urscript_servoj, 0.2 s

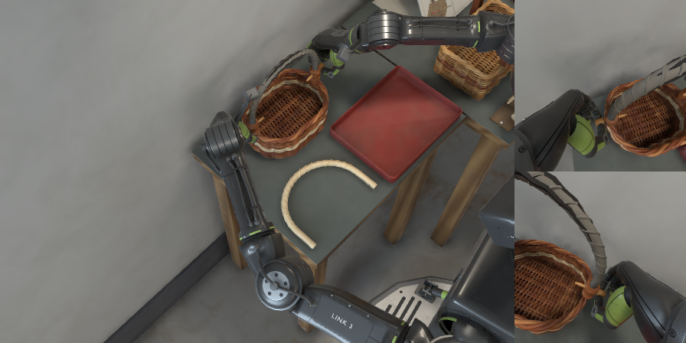R joints 93 58 -86 95 68 -60 58, 598 -280 851, 11 23 -97, 98 -19 6, 2, tips 17 33 107, 19 58 109, 6 43 74, -10 40 66, -22 39 60. L joints 82 6 -57 49 72 -73 39, 640 -39 853, -29 -45 -84, -96 17 23, 2, tips 18 -33 107, 18 -58 108, 6 -43 74, -10 -40 66, -21 -39 59. Torso joints 233. Camera 144 538 2088, 30 -36 -88, -82 -57 -5
servoj([1.6155, 1.0094, -1.5059, 1.6516, 1.1854, -1.0385, 1.0079]) # right
rq_move(249) # right
set_thumb([0.017, 0.033, 0.107]) # right
set_index([0.019, 0.058, 0.109]) # right
set_middle([0.006, 0.043, 0.074]) # right
set_ring([-0.010, 0.040, 0.066]) # right
set_little([-0.022, 0.039, 0.060]) # right
servoj([1.4304, 0.1010, -1.0009, 0.8490, 1.2596, -1.2780, 0.6829]) # left
rq_move(249) # left
set_thumb([0.018, -0.033, 0.107]) # left
set_index([0.018, -0.058, 0.108]) # left
set_middle([0.006, -0.043, 0.074]) # left
set_ring([-0.010, -0.040, 0.066]) # left
set_little([-0.021, -0.039, 0.059]) # left
set_torso([0.233])

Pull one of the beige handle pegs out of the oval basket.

rq_move(255) # right
set_thumb([0.018, 0.036, 0.104]) # right
set_index([0.019, 0.054, 0.106]) # right
set_middle([0.006, 0.043, 0.072]) # right
set_ring([-0.010, 0.040, 0.064]) # right
set_little([-0.021, 0.039, 0.057]) # right
rq_move(255) # left
set_thumb([0.018, -0.036, 0.104]) # left
set_index([0.019, -0.055, 0.106]) # left
set_middle([0.006, -0.043, 0.072]) # left
set_ring([-0.010, -0.040, 0.063]) # left
set_little([-0.021, -0.039, 0.057]) # left
